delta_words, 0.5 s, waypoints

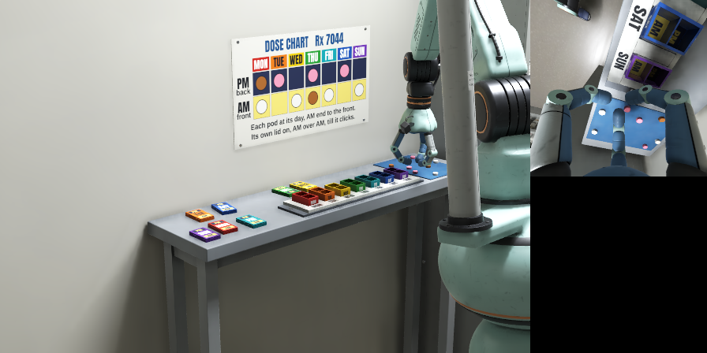R 376 525 1911, -1 100 1, -50 -1 87, 23, tips 0 -19 132, 16 9 132, -17 10 133. Base. Camera 1416, 0 28 96, 100 2 0

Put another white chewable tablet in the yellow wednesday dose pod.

R right 53 down 10 away 34 tipaway 0 close 1t500500500i500500500m500500500 B500500500
